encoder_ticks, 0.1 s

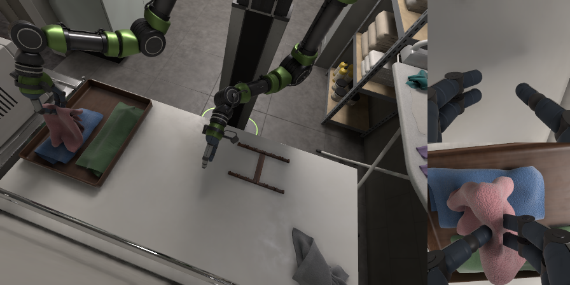R joints 37 29 85 23 -81 146, 585 -550 1008, -1 0 -100, -100 0 1, 8, tips 0 -16 144, 12 10 146, -12 9 146. L joints -38 -3 102 -57 -45 -120, 551 -5 927, 56 -1 -83, 83 0 56, 37, tips 0 28 145, 12 -26 146, -12 -26 146. Torso joints 694. Base. Camera 859 59 1628, -48 -8 -87, -32 94 9
2469,2379,3019,2307,1122,3711,8,0,-16,144,12,10,146,-12,9,146,1615,2013,3204,1399,1540,682,37,0,28,145,12,-26,146,-12,-26,146,694,0,0,2048

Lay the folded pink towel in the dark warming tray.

2472,2365,3017,2279,1096,3704,0,0,0,138,12,-2,141,-12,-3,141,1615,2013,3204,1399,1540,682,37,0,27,145,12,-26,146,-12,-26,146,694,0,0,2048
